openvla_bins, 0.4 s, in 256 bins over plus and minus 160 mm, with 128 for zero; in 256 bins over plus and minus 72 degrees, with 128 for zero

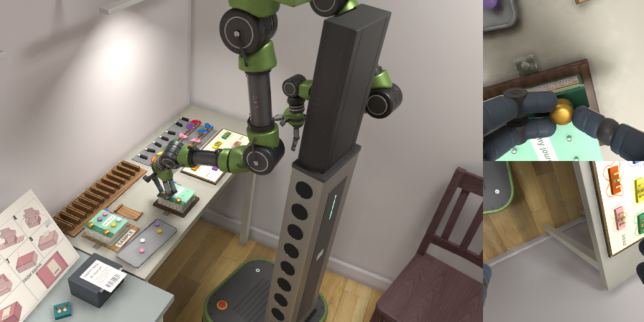R 162 -107 1843, -39 56 73, -68 -71 18, 126, tips 0 -75 146, 12 74 147, -12 74 147. L -293 124 1692, -8 80 59, -68 -48 55, 11, tips 0 15 130, 12 -13 130, -12 -12 130. Base. Camera 1179, 8 -80 -59

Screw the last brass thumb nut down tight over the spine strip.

128 128 128 128 128 128 255 128 128 128 128 128 128 128 128 128 129 128 128 122 178 165 0 128 127 127 128 130 128 128 128 128 128 128 128
